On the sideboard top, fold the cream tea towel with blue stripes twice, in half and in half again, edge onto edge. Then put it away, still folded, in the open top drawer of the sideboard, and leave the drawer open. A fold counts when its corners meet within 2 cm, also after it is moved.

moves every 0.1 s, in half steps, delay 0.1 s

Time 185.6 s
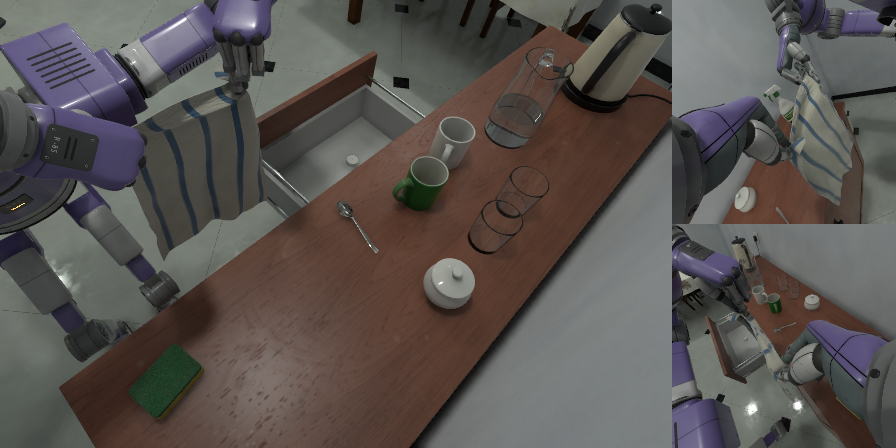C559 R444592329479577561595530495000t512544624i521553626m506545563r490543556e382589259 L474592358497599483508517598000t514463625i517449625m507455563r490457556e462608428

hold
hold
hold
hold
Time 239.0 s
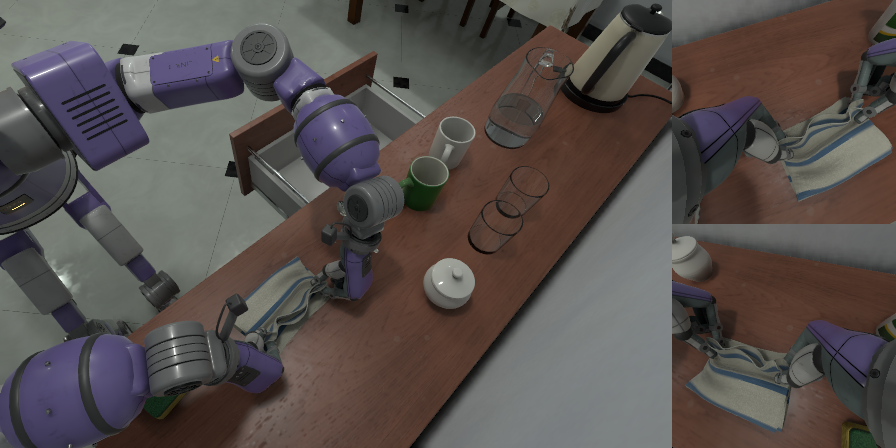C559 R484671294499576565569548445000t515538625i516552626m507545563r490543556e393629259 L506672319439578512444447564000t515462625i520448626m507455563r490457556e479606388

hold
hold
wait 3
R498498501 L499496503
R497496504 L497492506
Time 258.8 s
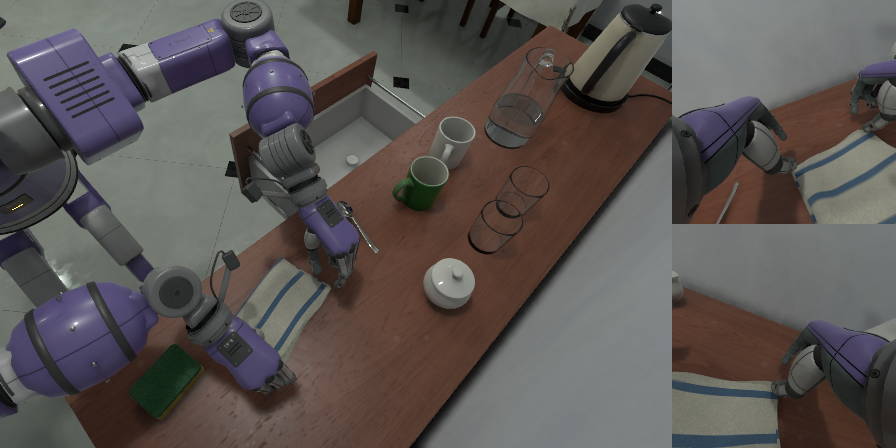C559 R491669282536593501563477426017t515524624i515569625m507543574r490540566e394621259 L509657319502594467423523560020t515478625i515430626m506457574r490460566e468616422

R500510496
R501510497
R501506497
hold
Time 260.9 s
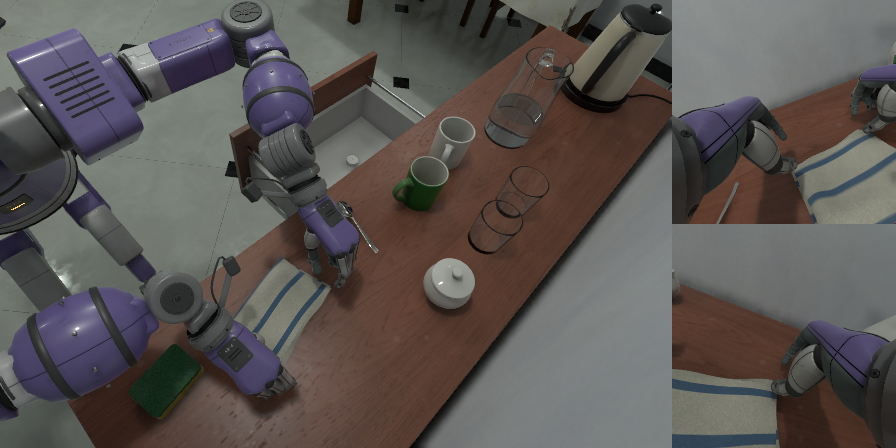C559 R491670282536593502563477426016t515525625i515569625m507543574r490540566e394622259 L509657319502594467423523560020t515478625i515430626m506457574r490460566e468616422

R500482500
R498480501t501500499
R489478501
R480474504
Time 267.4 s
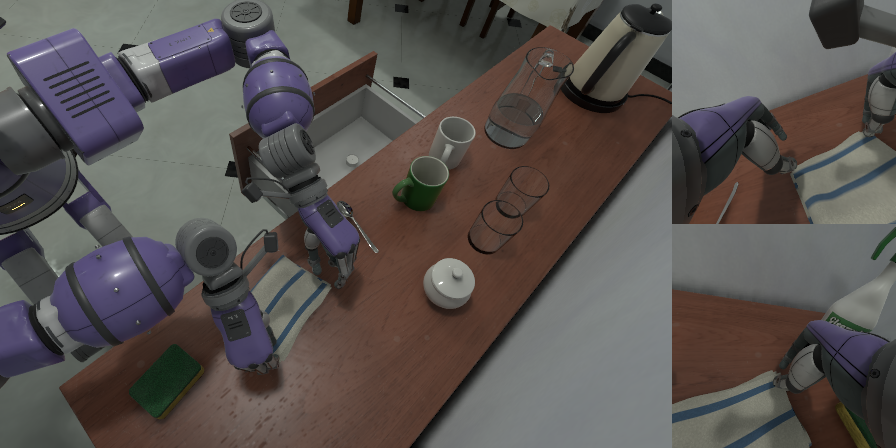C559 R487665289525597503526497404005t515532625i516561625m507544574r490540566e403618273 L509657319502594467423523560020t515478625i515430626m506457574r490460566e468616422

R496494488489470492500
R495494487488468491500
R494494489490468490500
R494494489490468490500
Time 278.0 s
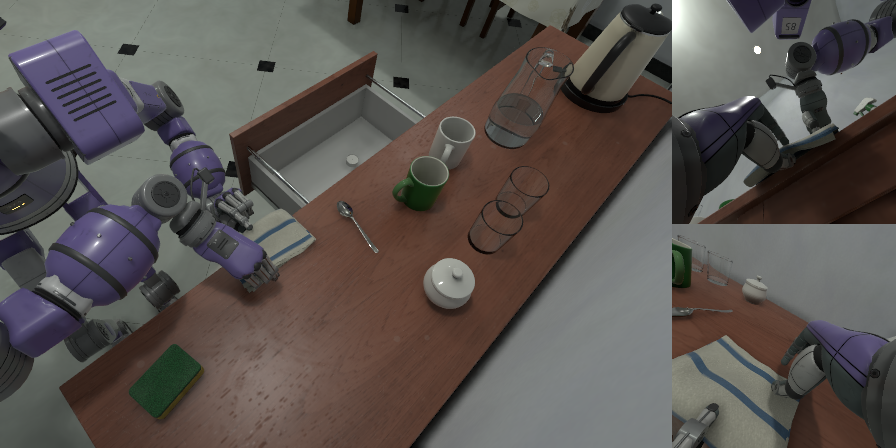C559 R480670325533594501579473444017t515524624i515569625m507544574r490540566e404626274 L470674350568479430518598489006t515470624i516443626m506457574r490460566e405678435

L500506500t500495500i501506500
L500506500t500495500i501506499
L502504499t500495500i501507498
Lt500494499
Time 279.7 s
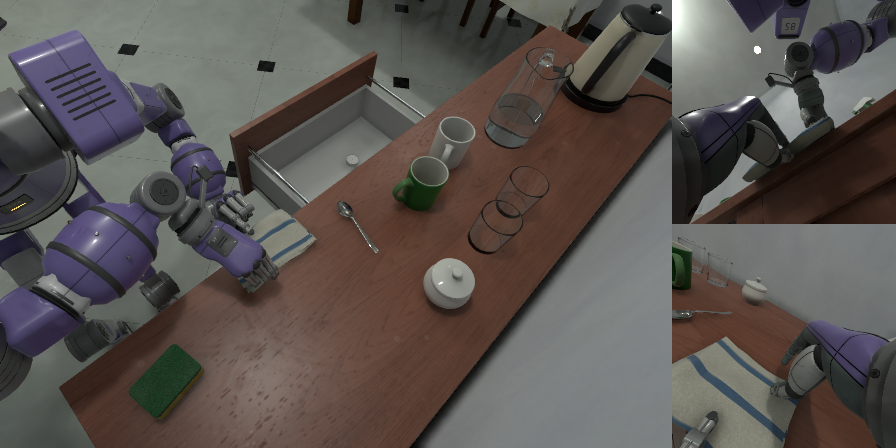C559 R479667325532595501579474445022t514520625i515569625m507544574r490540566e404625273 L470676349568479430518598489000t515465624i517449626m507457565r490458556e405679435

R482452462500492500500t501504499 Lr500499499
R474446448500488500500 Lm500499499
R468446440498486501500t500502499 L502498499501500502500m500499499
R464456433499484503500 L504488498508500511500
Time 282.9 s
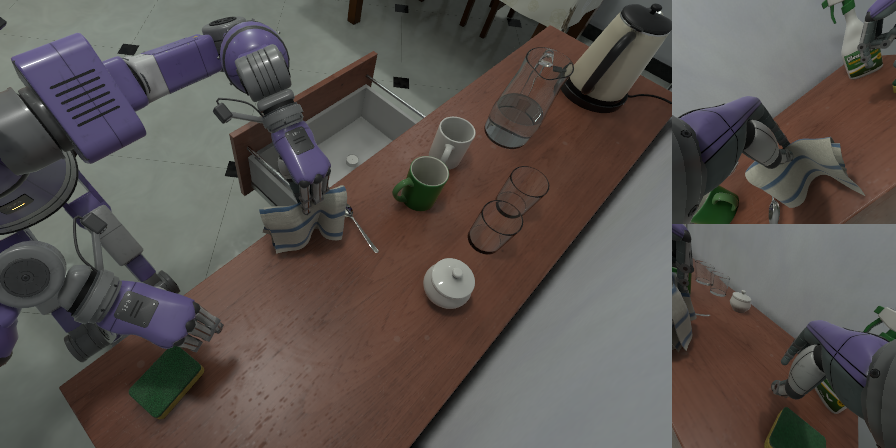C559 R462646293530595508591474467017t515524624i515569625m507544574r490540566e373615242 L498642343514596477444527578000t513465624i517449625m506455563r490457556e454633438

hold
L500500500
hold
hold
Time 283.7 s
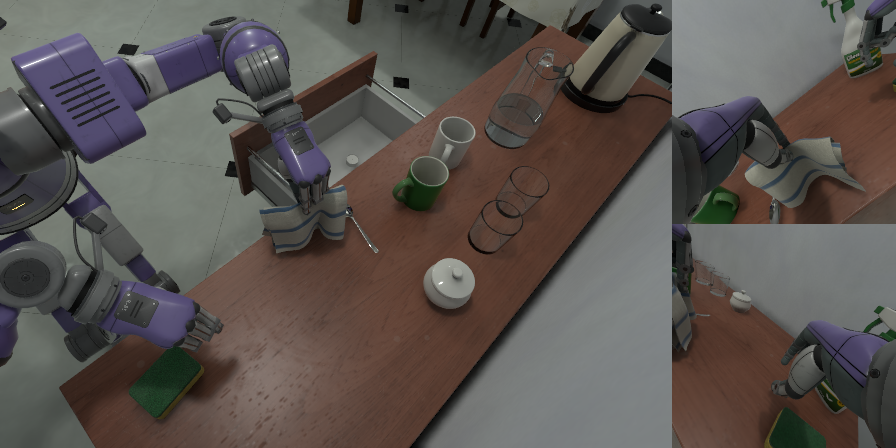C559 R462646293530595508591474467017t515524624i515569625m507544574r490540566e373615242 L498642344514596478444526578000t513465624i517449625m506455563r490457556e454633438

hold
hold
hold
hold
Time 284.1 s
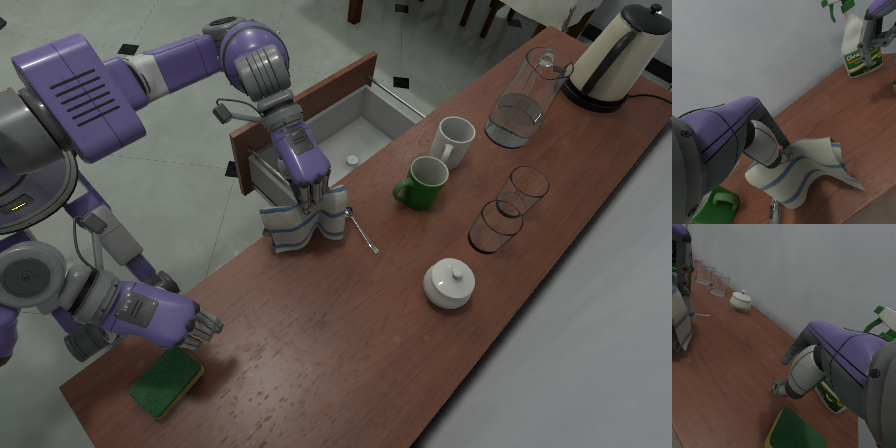C559 R462646293530595508591474467017t515524624i515569625m507544574r490540566e373615242 L498642344514596478444526578000t513465624i517449625m506455563r490457556e454633438

hold
hold
hold
hold
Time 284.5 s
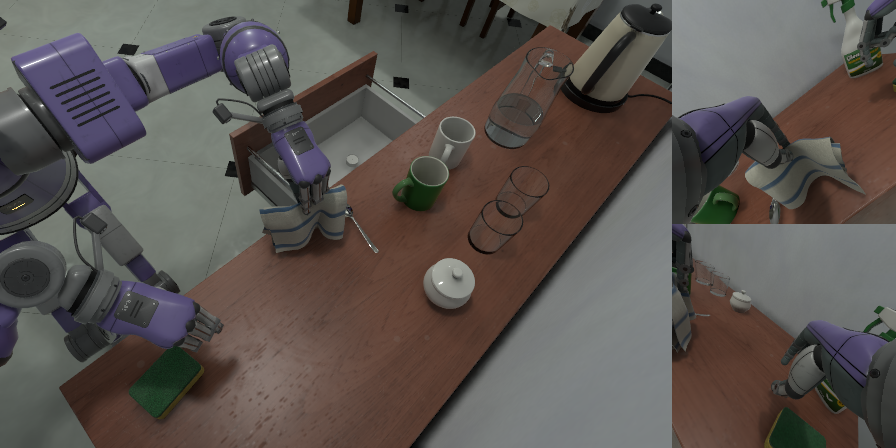C559 R462646293530595508591474467017t515524624i515569625m507544574r490540566e373615242 L498642344514596478444526578000t513465624i517449625m506455563r490457556e454633438

hold
L498498522502486504500
L497494545505470509500
L496492556507464510500
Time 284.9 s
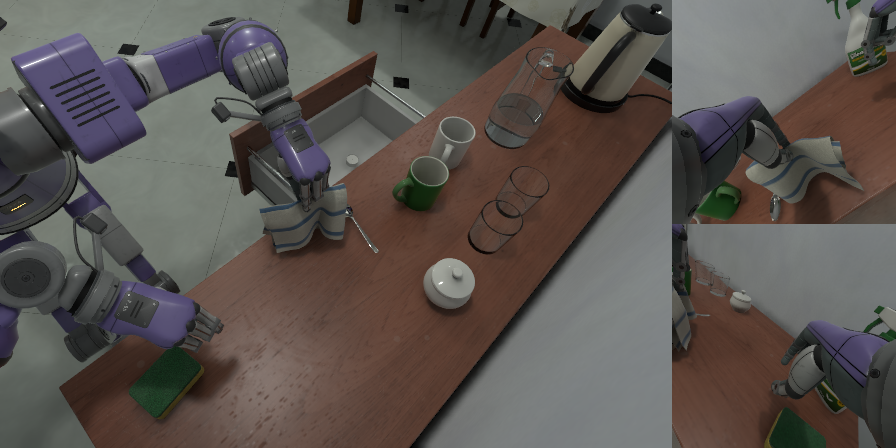C559 R462646293530595508591474467017t515524624i515569625m507544574r490540566e373615242 L497641350513597481433523571000t513465624i517449625m506455563r490457556e453635439

L497492554507464510500
L495494555507464510500
L495494555507464510500
L495494555508464511500
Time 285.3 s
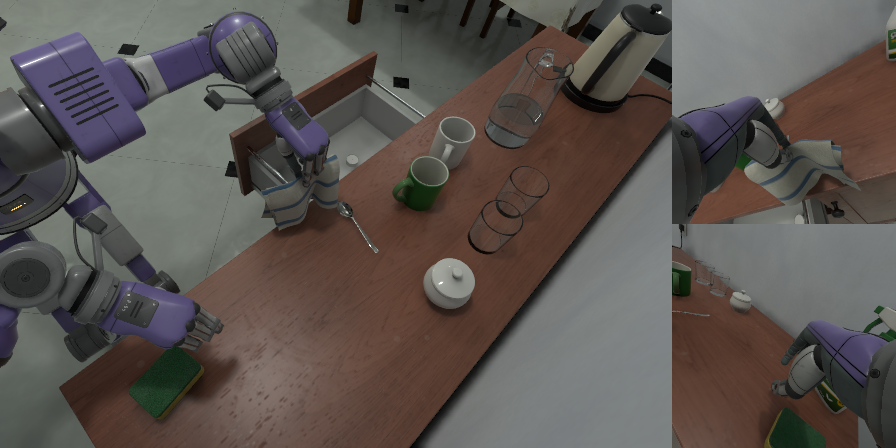C559 R462646293530595508591474467017t515524624i515569625m507544574r490540566e373615242 L496640360511599488418516554000t513465624i517449625m506455563r490457556e451636440

L497492554508464511500
L497494554508464511500
L499498553507464512500
L502500554505464513500
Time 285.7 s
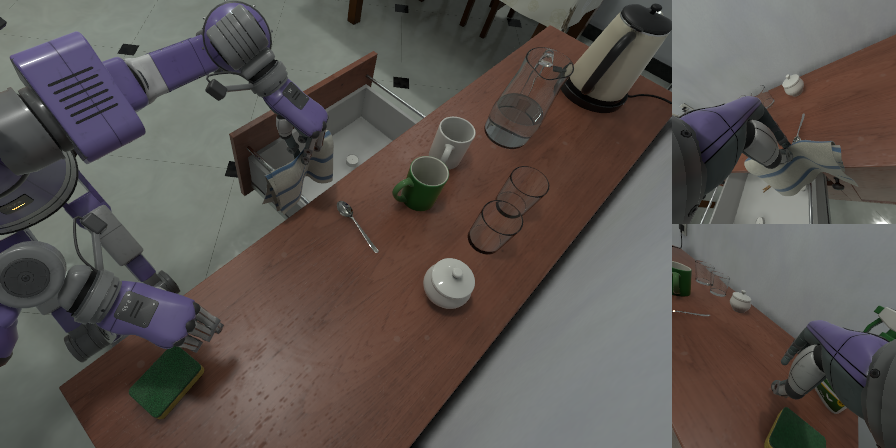C559 R462646293530595508591474467017t515524624i515569625m507544574r490540566e373615242 L496639371505600495405506531000t513465624i517450625m506455563r490457556e450636440

L503502555505464513500
L503504555503466514500
L503508555501466515500
L505510552500466516500e490502507
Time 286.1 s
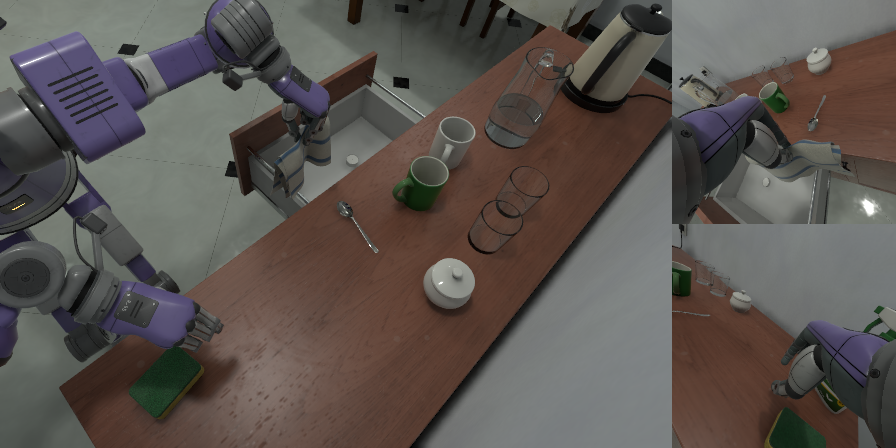C559 R462646293530595508591474467017t515524624i515569625m507544574r490540566e373615242 L496640383496600496400496507000t513465624i517450625m506455563r490457556e449637441

L506510554500464516500e489492508
L508512553500466516500e484490513
L507514551497468515500e483490511
L507514551495466516500e481492515
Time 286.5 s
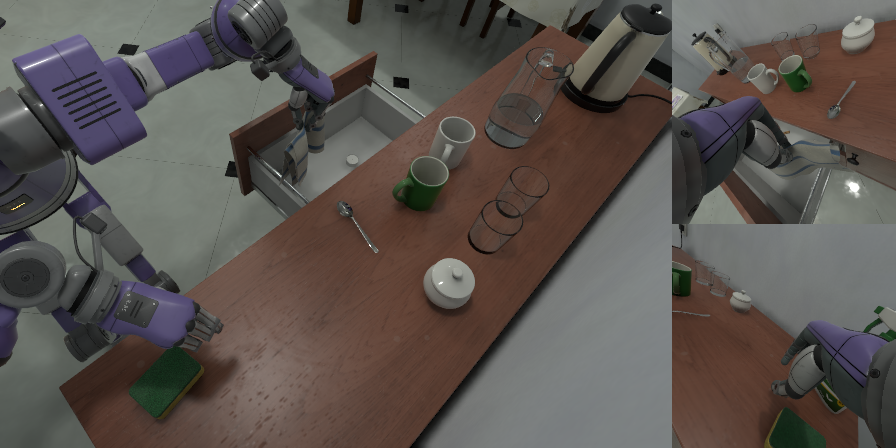C559 R462646293530595508591474467017t515524624i515569625m507544574r490540566e373615242 L497643394485599492403484482000t513465624i517450625m506455563r490457556e446636443

L509514550495466516500e483486514
L509516550498466517500e483486514
L507516551497466515500e483486511
L506520549495466516500e482490512
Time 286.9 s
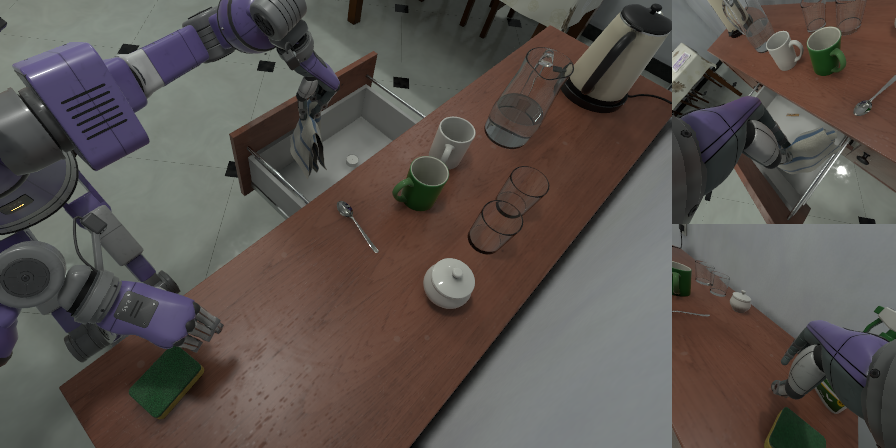C559 R462646293530595508591474467017t515524624i515569625m507544574r490540566e373615242 L498646404476596484413472460000t512465624i517450625m506455563r490457556e442633446

L507526546495468516500e483490511
L506534545495468516500e480490513
L506542545494466514500e477488512
L504552541495464512500e475484513
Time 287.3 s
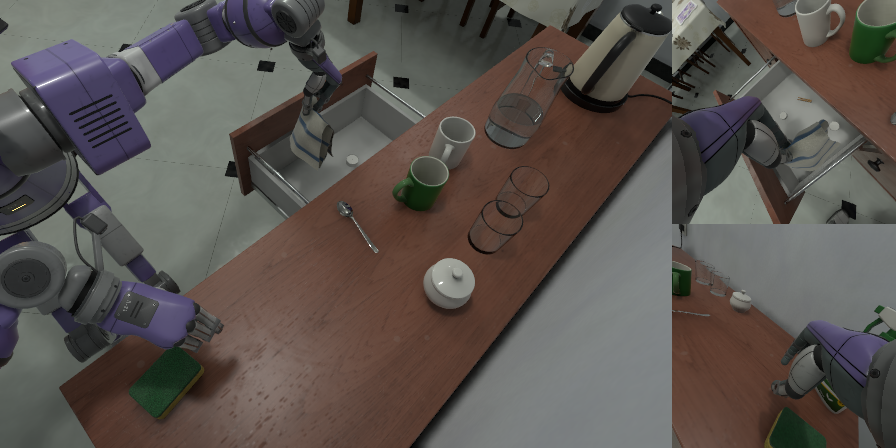C559 R462646293530595508591474467017t515524624i515569625m507544574r490540566e373616242 L499653413470592473429460442000t512465624i517451625m506455563r490457556e438631448

Re500502500 L505566534495466512500e475486513
L502584524496468509500e477500512
L499596514495470507500e479508511
L499598507496472505500
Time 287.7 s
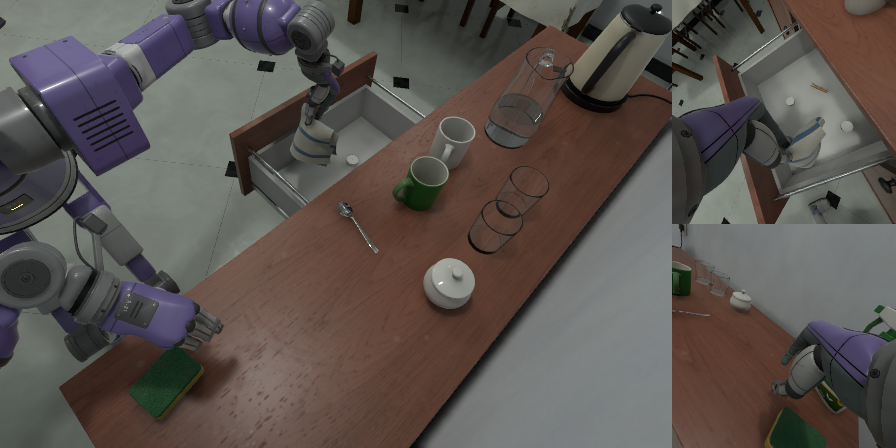C559 R462647293530595508591474467017t515524624i515569625m507544574r490540566e373616242 L500669418471588463448453429000t512465624i517451625m506455563r490457556e433630451

L497598504495476503500
L497588499496482502500
L494574497498486501500
L492562493
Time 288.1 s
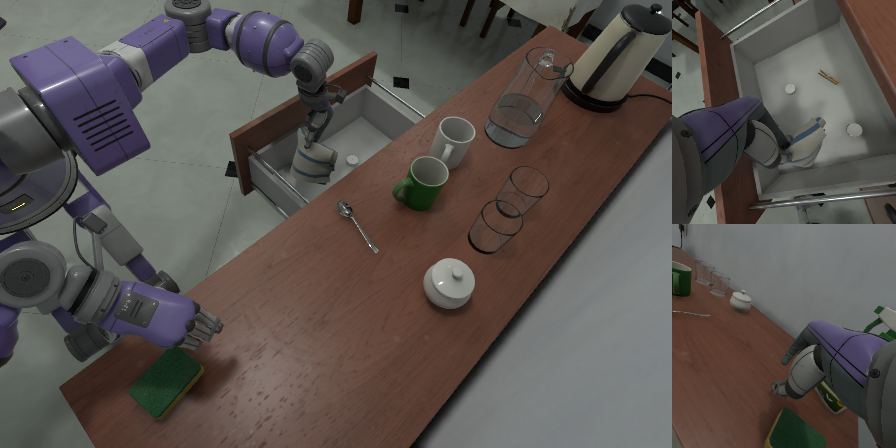C559 R462646293530595508591474467017t515524624i515569625m507544574r490540566e373616242 L499688418475586457460450424000t512465624i517451625m506455563r490457556e431633451

L491552491
L490548490
L491542491
L493526495
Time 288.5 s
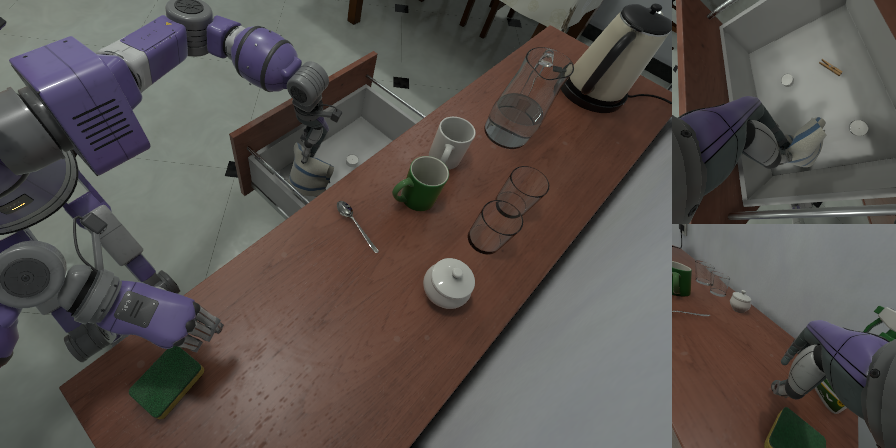C559 R462646293530595508591474467017t515524624i515569625m507544574r490540566e373616242 L497698416475587456460450423000t512465624i517451625m506455563r490457556e431634451

hold
L500500500
hold
hold
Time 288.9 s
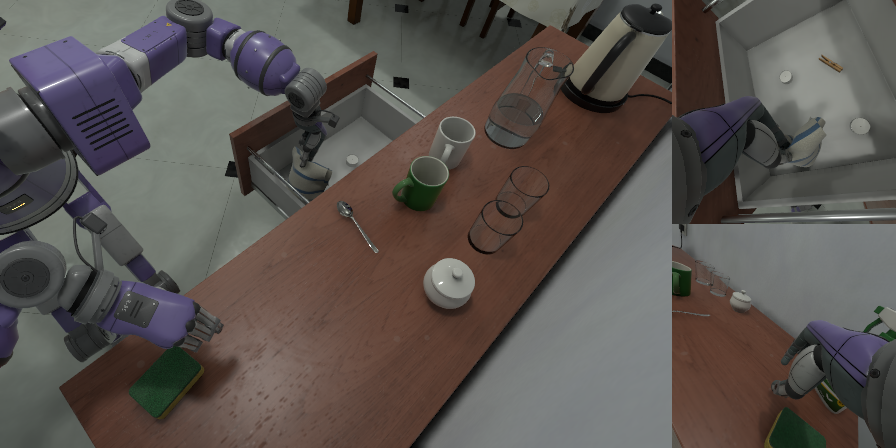C559 R462646293530595508591474467017t515524624i515569625m507544574r490540566e373616242 L497699416475587456460450423000t512465624i517451625m506455563r490457556e430635451

hold
hold
hold
hold
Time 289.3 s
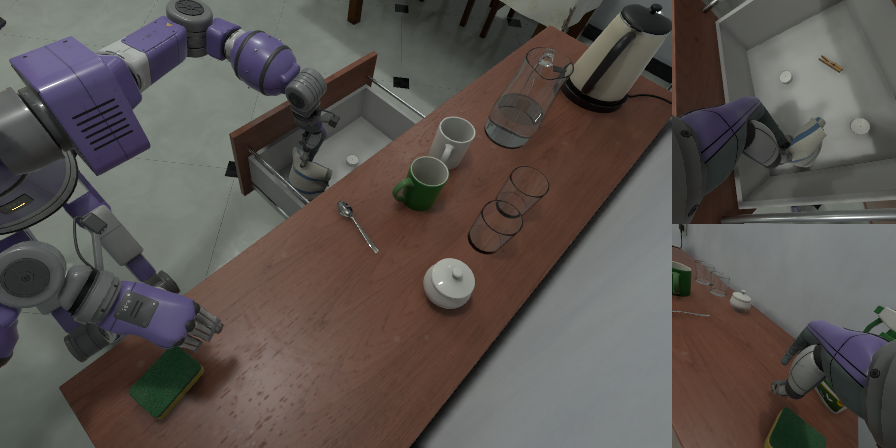C559 R462646293530595508591474467017t515524624i515569625m507544574r490540566e373616242 L497699416475587456460450423000t512465624i517451625m506455563r490457556e430635451

hold
hold
hold
hold
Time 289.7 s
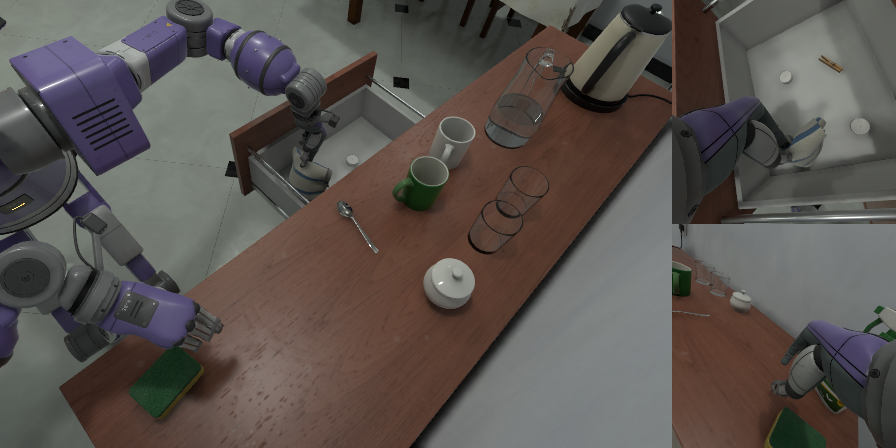C559 R462646293530595508591474467017t515524624i515569625m507544574r490540566e373616242 L497699416475587456460450423000t512465624i517451625m506455563r490457556e430635451

hold
hold
hold
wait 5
L501500497508502498500
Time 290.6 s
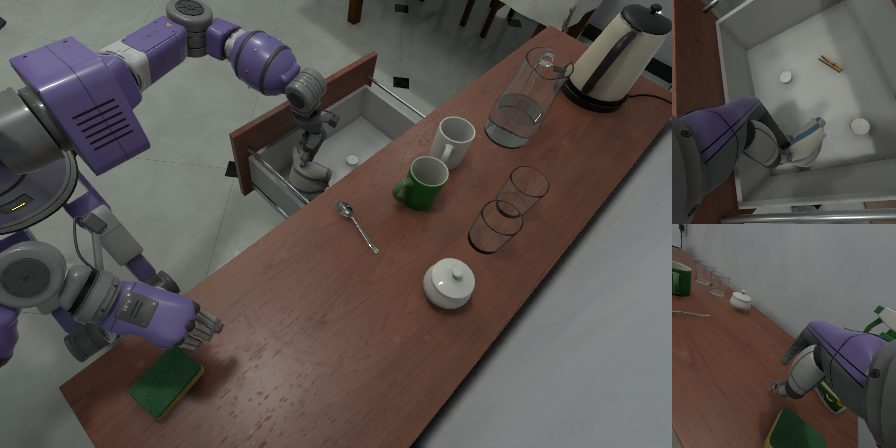C559 R462646293530595508591474467017t515524624i515569625m507544574r490540566e373616242 L497699416475587456460450423000t512465624i517451625m506455563r490457556e430635451

L500498496516506496500
L500496496522510495500
L500496496524510494500
L500498496523510497500
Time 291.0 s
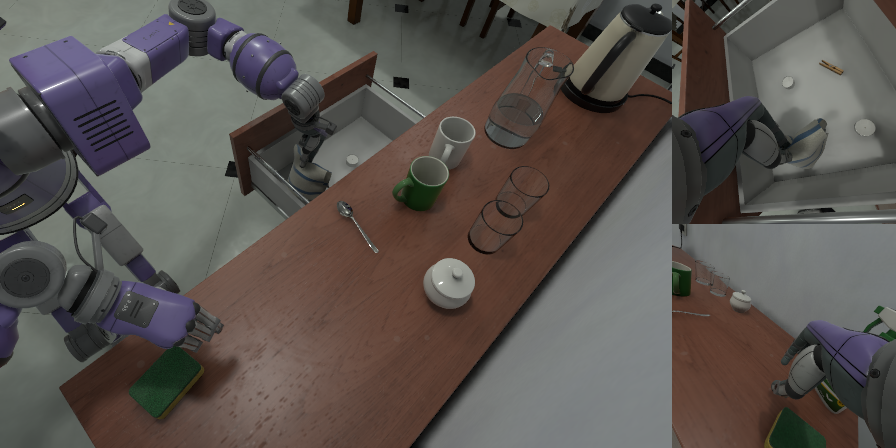C559 R462646293530595508591474467017t515524624i515569625m507544574r490540566e373616242 L497699416477593471454463419000t512465624i517451625m506455563r490457556e433633450

L500498496523510497500
L500498496522510495500
L499498494522510495500
L499498494522510495500
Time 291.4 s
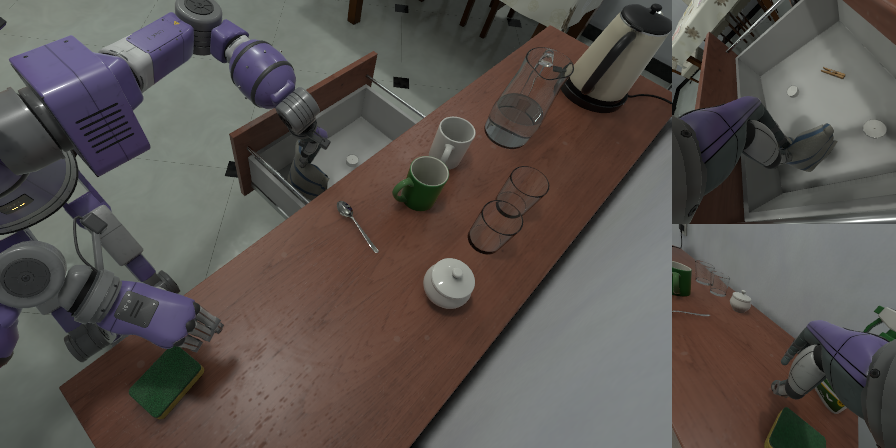C559 R462646293530595508591474467017t515524624i515569625m507544574r490540566e373616242 L497699415478597488447478418000t512465624i517451625m506455563r490457556e437631449

L500498496523510497500
L500498496523510497500
L499498494520510496500
L500500496514506497500
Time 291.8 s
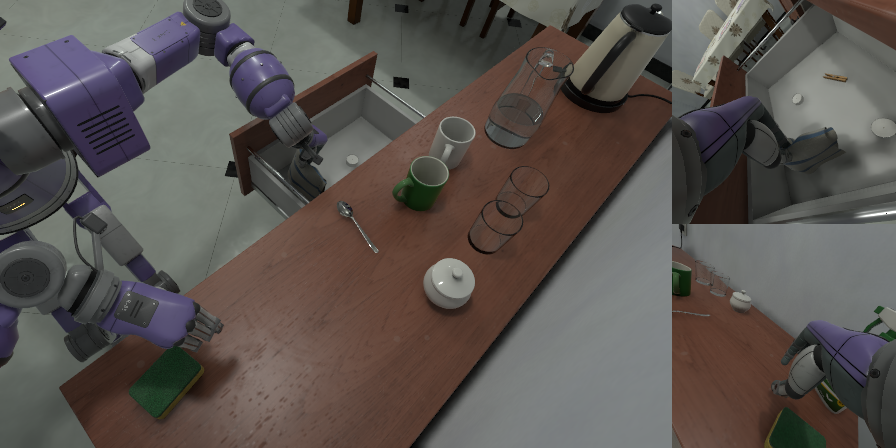C559 R462646293530595508591474467017t515524624i515569625m507544574r490540566e373616242 L497698415481598505441492420000t512465624i517451625m506455563r490457556e441629447

hold
hold
hold
hold
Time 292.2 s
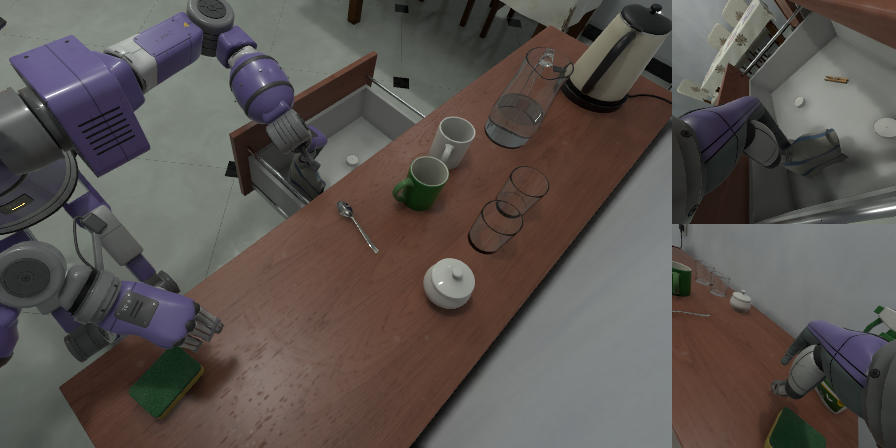C559 R462646293530595508591474467017t515524624i515569625m507544574r490540566e373616242 L497698415481598508440495420000t512465624i517451625m506455563r490457556e442629446

hold
hold
hold
hold
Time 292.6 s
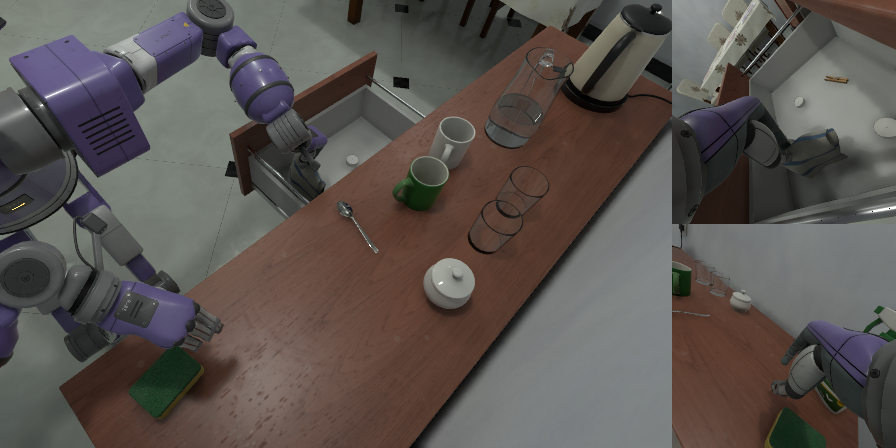C559 R462646293530595508591474467017t515524624i515569625m507544574r490540566e373616242 L497698415481598508440495420000t512465624i517451625m506455563r490457556e442629446

hold
hold
hold
hold
hold
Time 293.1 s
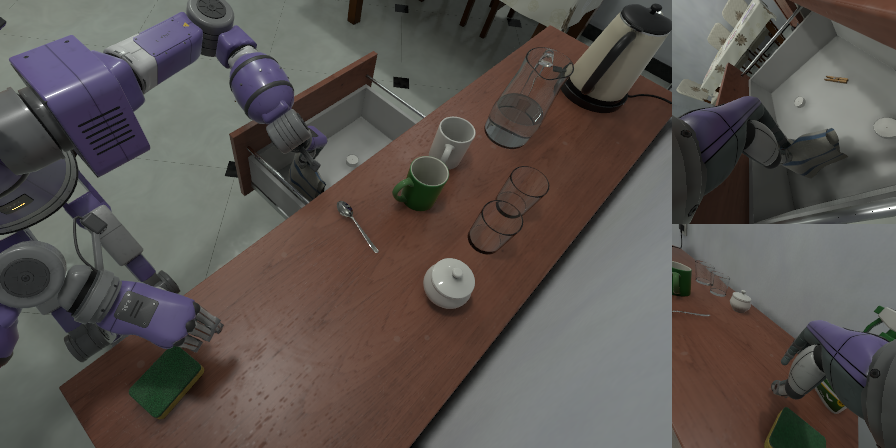C559 R462646293530595508591474467017t515524624i515569625m507544574r490540566e373616242 L497698415481598508440495420000t512465624i517451625m506455563r490457556e442629446

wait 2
L496506502496488497500
L493512504493476495500
L492516502491472496500
L492516502491472496500
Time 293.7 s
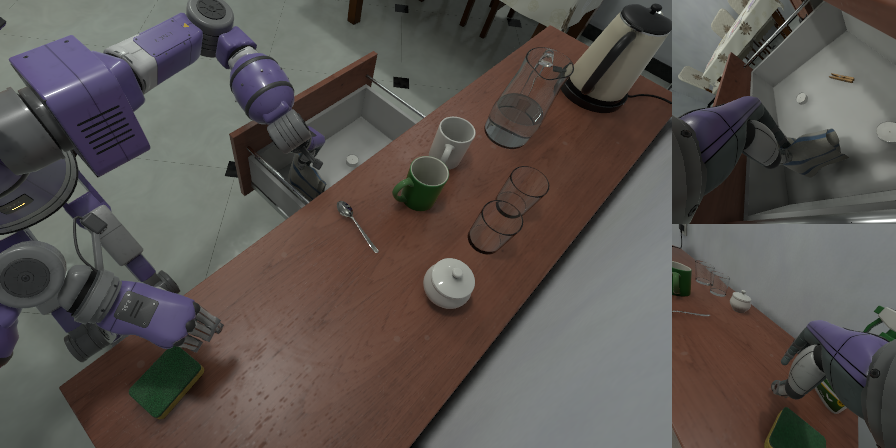C559 R462646293530595508591474467017t515524624i515569625m507544574r490540566e373616242 L496701415483599500453492412000t511465624i517451625m506455563r490457556e442630446

L496516505491474496500
L499518507493476495500
L506520511494486497500
L515520515495494498500e502498499
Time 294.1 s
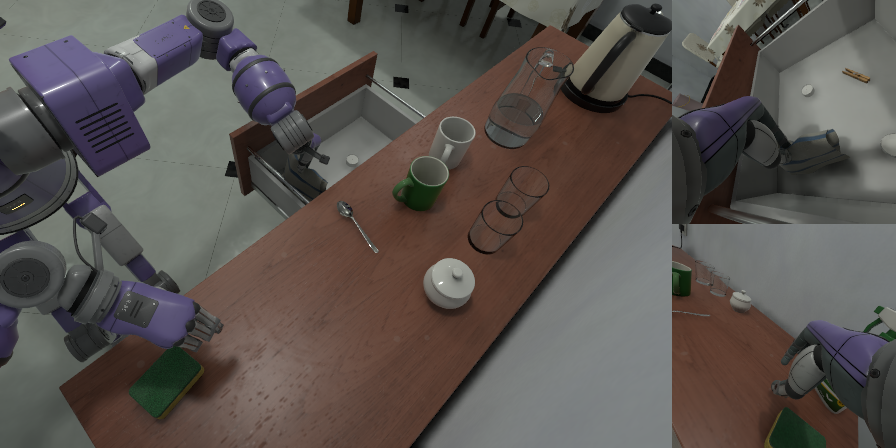C559 R462646293530595508591474467017t515524624i515569625m507544574r490540566e373616242 L496704416487599493465489407000t511465624i517451625m506455563r490457556e442631446

L520518521496500497500e502496499
L526514522496502497500e502496499
L526510522496504500500
L528510523496506500500
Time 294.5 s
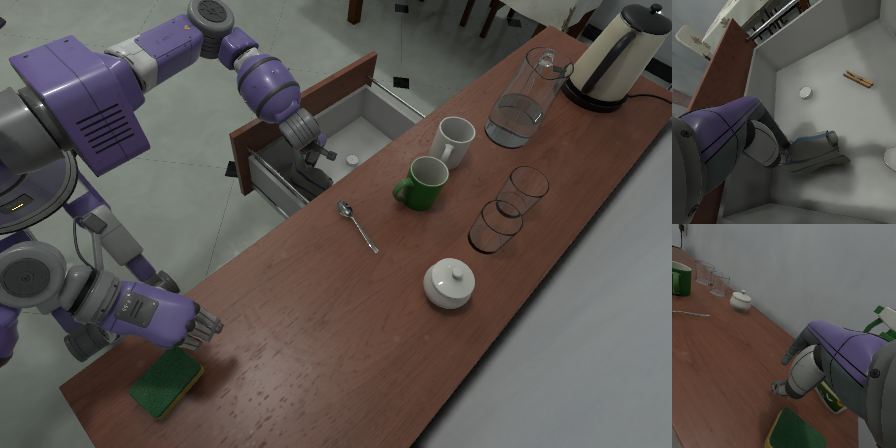C559 R462646293530595508591474467017t515524624i515569625m507544574r490540566e373616242 L501708421487599490464485408000t511465624i517451625m506455563r490457556e442631446

L528510523495506498500
L528510523495506498500
L527512524496506500500
L526512522496508500500
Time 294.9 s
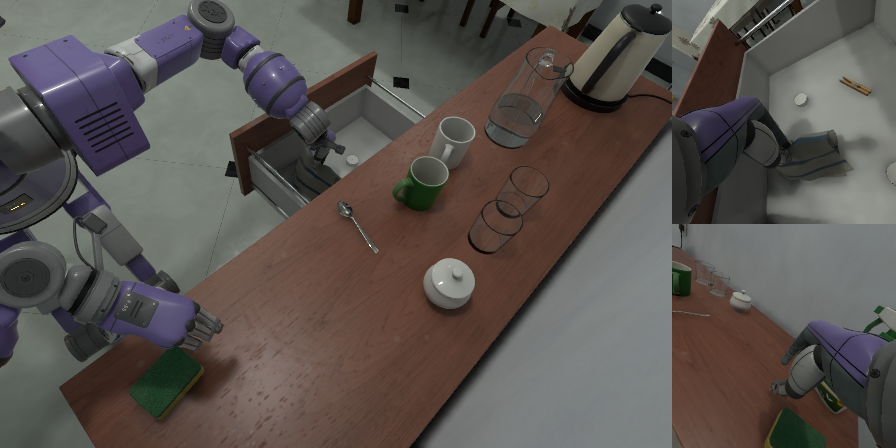C559 R462646293530595508591474467017t515524624i515569625m507544574r490540566e373616242 L507710426486598487460482410000t511465624i517451625m506455563r490457556e442631446

L526512522494508501500
L525512521495508498500
L516508512497504499500
hold
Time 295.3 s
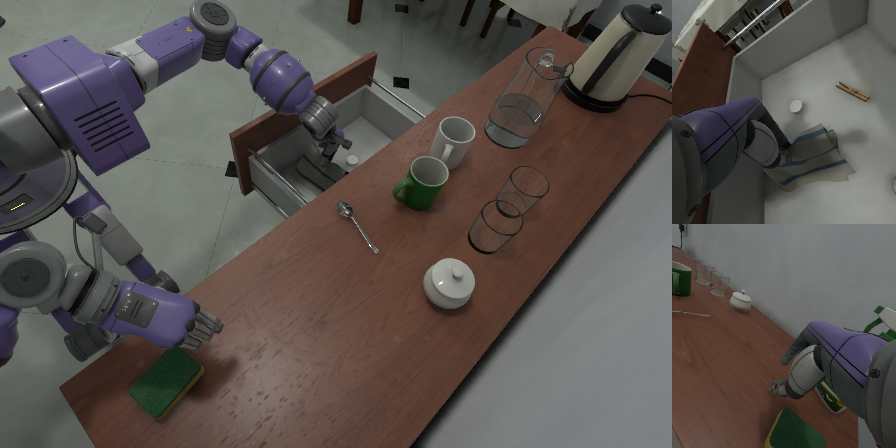C559 R462646293530595508591474467017t515524624i515569625m507544574r490540566e373616242 L511712429485598484456479413000t511465624i517451625m506455563r490457556e443632446

hold
hold
L501500502
hold
hold
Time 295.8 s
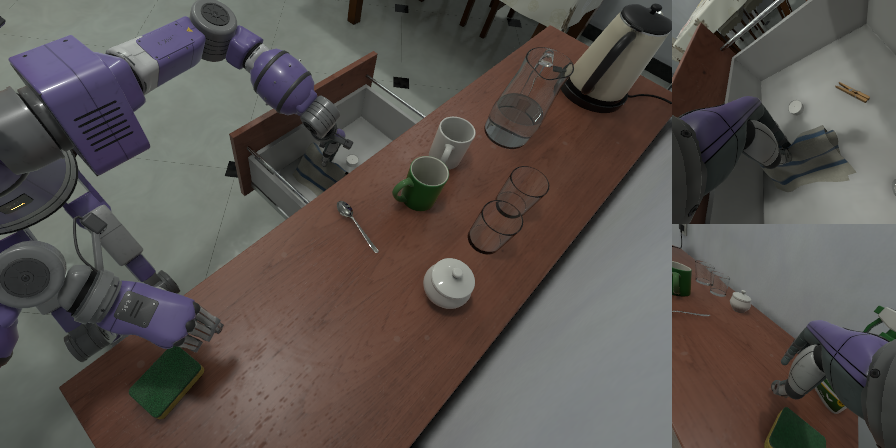C559 R462646293530595508591474467017t515524624i515569625m507544574r490540566e373616242 L511712429486598484456480413000t511465624i517451625m506455563r490457556e443632446

hold
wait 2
L507500496491500500500
L513500495484502500500
L516500496480502502500
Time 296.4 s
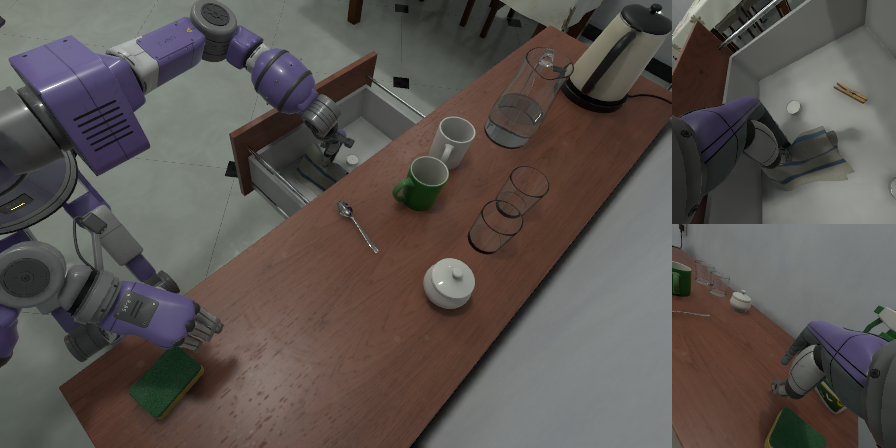C559 R462646293530595508591474467017t515524624i515569625m507544574r490540566e373616242 L513712428485596477455473415000t511465624i517451625m506455563r490457556e443632446

L516500496480502502500
L518502495480502502500
L519504497481504503500
L519502497481504503500
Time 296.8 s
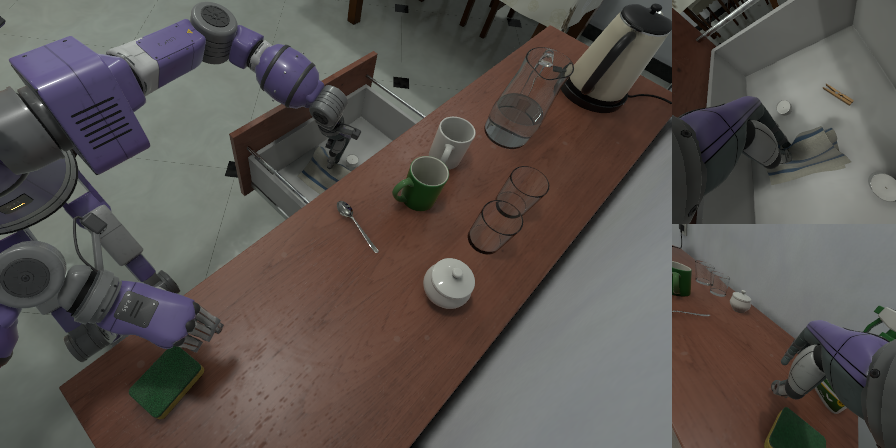C559 R462646293530595508591474467017t515524624i515569625m507544574r490540566e373616242 L516712427483592466455462419000t511465624i517451625m506455563r490457556e444633445

L517502498482502501500e511498494
L511502499488500499500
L504500500496500500500
hold
